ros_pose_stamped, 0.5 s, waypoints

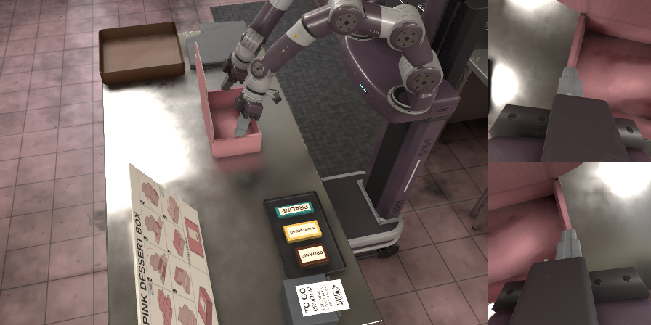R 566 -123 97, 37 -20 -91, -10 -98 17, 0. L 569 106 96, 37 21 -91, 4 -98 -20, 0. Base. Camera 791 1061 1086, -16 -63 -76, -97 23 1
right_pose: {position: {x: 0.5663, y: -0.1233, z: 0.0967}, orientation: {x: 0.976, y: -0.031, z: 0.194, w: 0.094}}
right_gripper: {position: 0.0000}
left_pose: {position: {x: 0.5688, y: 0.1062, z: 0.0961}, orientation: {x: -0.976, y: -0.002, z: -0.189, w: 0.105}}
left_gripper: {position: 0.0000}
base: {forward: 0.0000, left: 0.0000, turn_left: 0.000}

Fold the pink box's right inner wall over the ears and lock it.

right_pose: {position: {x: 0.5582, y: -0.1433, z: 0.1197}, orientation: {x: 0.985, y: -0.018, z: 0.167, w: 0.034}}
right_gripper: {position: 0.0249}
left_pose: {position: {x: 0.5548, y: 0.1287, z: 0.1111}, orientation: {x: -0.986, y: 0.009, z: -0.160, w: 0.052}}
left_gripper: {position: 0.0234}
